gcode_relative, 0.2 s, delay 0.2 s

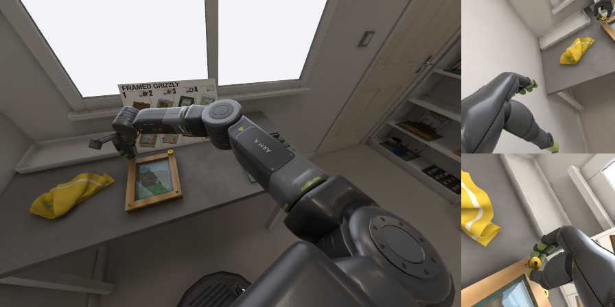R 688 6 69, 0 -1 -100, 92 38 -1, 17, tips 15 29 125, 24 62 125, 7 61 125, -10 43 56, -22 42 51. L 299 407 348, 0 0 -100, -100 0 0, 96, tips 15 12 123, 21 -106 124, 4 -106 125, -13 -107 122, -28 -104 102. Base. Head -36 41. Camera 109 -47 542, 55 -45 -71, -59 -81 6

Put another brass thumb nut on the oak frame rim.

T1 G91 G1 X-0.6 Y0.7 Z-3.8 A0.3 B-0.3 C0.0 S1.8
